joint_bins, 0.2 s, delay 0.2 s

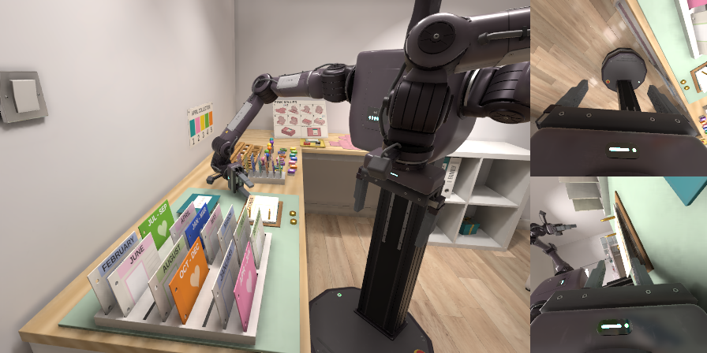R joints 71 80 -125 75 -33 85 -78, 312 -381 57, 0 97 -24, -15 -24 -96, 48. L joints 122 45 -115 117 -76 29 159, 397 161 222, -15 -10 -98, -1 -99 10, 110. Torso joints 717. Base. Camera 839 348 465, -59 -72 -36, -78 63 3

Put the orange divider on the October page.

136 128 118 126 128 132 126 112 129 128 128 128 127 129 128 255 127 128 128 128
